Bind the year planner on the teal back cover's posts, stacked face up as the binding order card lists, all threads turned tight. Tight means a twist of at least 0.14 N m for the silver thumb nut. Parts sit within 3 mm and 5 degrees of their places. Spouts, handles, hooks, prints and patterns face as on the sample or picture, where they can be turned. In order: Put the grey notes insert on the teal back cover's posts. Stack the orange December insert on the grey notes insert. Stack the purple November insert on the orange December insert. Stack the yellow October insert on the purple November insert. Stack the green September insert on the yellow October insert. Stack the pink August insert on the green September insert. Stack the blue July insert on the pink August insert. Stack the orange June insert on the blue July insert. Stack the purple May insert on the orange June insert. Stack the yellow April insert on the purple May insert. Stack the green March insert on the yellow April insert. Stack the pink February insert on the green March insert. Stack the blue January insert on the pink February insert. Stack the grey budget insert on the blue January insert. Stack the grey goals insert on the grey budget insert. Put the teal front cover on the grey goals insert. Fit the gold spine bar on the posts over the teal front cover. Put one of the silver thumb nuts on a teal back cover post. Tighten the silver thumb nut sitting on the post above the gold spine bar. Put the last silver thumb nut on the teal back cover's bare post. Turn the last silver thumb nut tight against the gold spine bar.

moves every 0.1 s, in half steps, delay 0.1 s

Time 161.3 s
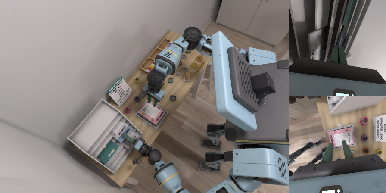C563 R488756367485597479419500559030e545704438 L444774326419500559500400500002e535762234

L501500498500498500504
L511500493
L524498483
L546498467
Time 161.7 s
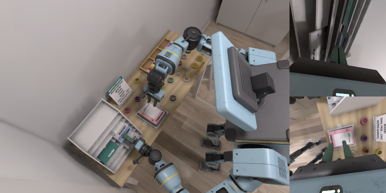C563 R488756367485597479419500559030e545704438 L445774325419500558500400500002e536762233

L564496451
L579496442
L584494439e560474427
L585496440e560468430
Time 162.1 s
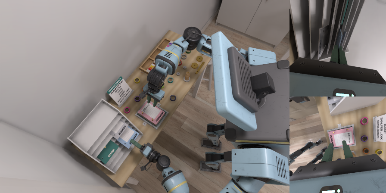C563 R488756367485597479419500559030e545704438 L458774316419501558499400500002e544759221

L585496447e558468439
L579498473e542480459
L571496507e524496483
L568500546e504520511
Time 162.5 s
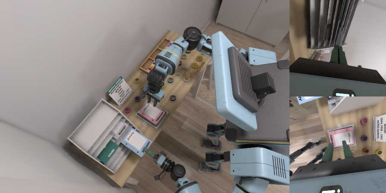C563 R488756367485597479419500559030e545704438 L474773306419501558499400500002e556753208

L566502572e490542533
L559508587e483558550
L551512594e479566565
L539516599e477568578
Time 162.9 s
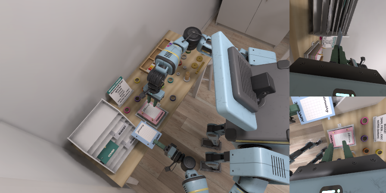C563 R488756367485597479419501559030e545704438 L490774319419500559500400500002e555761214

L525524601e478568587
L512528601e480562594
L505532601e483552596
L499532596e485542593
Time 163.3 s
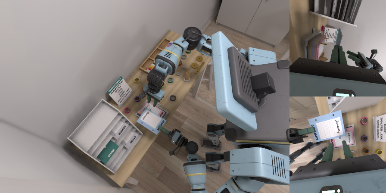C563 R488756367485597479419500559030e545704438 L496779341419500559500400500002e550775233

L494530585e490532584
L495524562e495522562
L499514537e496512538
L500510516
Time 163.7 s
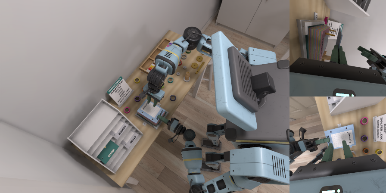C563 R488756367485597479419500559030e545704438 L495785359419500559500400500002e548783250

L499508504
hold
L500502500
hold
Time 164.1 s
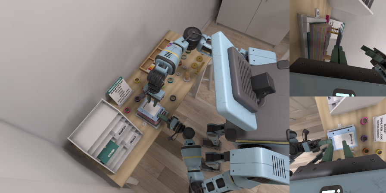C563 R488756367485597479419500559030e545704438 L495787361419500559500400500002e548783253

hold
hold
L501502493500504500500
L499506489500506500500
L499512492502506501500
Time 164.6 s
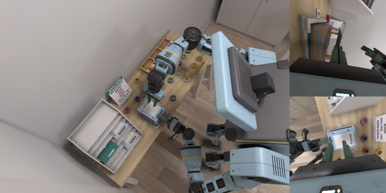C563 R488756367485597479419500559030e545704438 L495787360420500560500400500002e548783252

L500520497500502500500
L500522500497500495500
L500522500493500489500
L502514501493500489500
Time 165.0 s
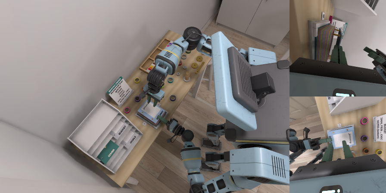C563 R488756367485597479419500559030e545704438 L495791359421502561498400501002e549783250

L502516501493500489500
L502516501495502491504
hold
hold
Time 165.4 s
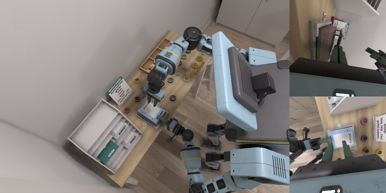C563 R488756367485597479419500559030e545704438 L495791359421506561496400504003e548782250

hold
hold
L502500501
L502490501
L500496503
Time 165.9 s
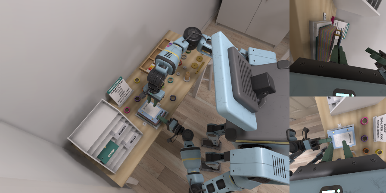C563 R488756367485597479419500559030e545704438 L495791359421507561495400504002e547782250

L500512503
L502518501500500497500
L502518501
L502514501498500496504
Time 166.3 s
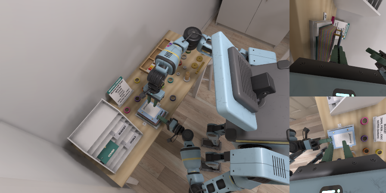C563 R488756367485597479419500559030e545704438 L495792360421507561495400504003e548782250

hold
L500506500499502494504
hold
hold
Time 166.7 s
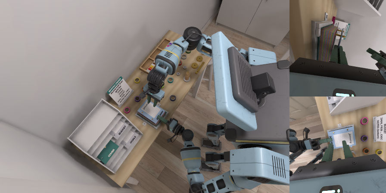C563 R488756367485597479419500559030e545704438 L495792360421507561494400504004e548783250

hold
L500494503
L500484503
L500494503
